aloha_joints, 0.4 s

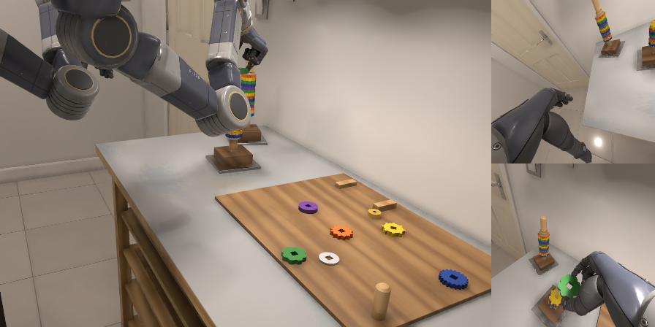R joints 25 61 -30 85 24 -95 48, 632 -221 291, 16 32 -93, 89 -45 -1, 29, tips 15 15 124, 14 73 125, 7 45 63, -10 43 56, -22 42 51. L joints -53 62 61 113 -45 -97 -37, 489 163 240, 0 0 -100, -100 0 0, 96, tips 15 12 123, 21 -106 124, 4 -106 125, -13 -107 122, -28 -104 102. Torso joints 559. Base. Camera -504 -727 501, 86 36 -37, 40 -91 5
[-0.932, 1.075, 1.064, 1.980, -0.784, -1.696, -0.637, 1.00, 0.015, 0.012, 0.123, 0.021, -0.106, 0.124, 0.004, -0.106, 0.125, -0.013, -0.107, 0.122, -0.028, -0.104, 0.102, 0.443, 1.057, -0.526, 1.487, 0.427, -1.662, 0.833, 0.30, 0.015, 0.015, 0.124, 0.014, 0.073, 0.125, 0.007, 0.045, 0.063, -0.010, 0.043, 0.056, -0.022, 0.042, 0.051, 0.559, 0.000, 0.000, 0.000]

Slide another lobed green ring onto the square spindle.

[-0.932, 1.075, 1.065, 1.980, -0.783, -1.696, -0.637, 1.00, 0.015, 0.012, 0.123, 0.021, -0.106, 0.124, 0.004, -0.106, 0.125, -0.013, -0.107, 0.122, -0.028, -0.104, 0.102, 0.412, 1.067, -0.527, 1.446, 0.440, -1.626, 0.813, 0.14, 0.015, 0.031, 0.122, 0.016, 0.061, 0.122, 0.007, 0.045, 0.063, -0.010, 0.043, 0.056, -0.022, 0.042, 0.051, 0.559, 0.000, 0.000, 0.000]
